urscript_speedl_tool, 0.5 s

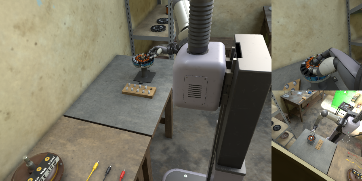R 19 616 1127, -83 40 -39, -48 -16 86, 8, tips 13 25 104, 13 54 105, 6 37 62, -8 33 57. Base. Camera 1586, -7 61 79, 99 11 0

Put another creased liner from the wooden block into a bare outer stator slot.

speedl(in_tool([-0.036, -0.198, 0.130, 0.79, -0.25, -0.23]), a=5)
rq_move(231)
set_thumb([0.000, 0.000, 0.000])
set_index([0.000, 0.000, 0.000])
set_middle([0.000, 0.000, 0.000])
set_ring([-0.002, 0.000, -0.003])
set_base([0.000, 0.000, 0.000])
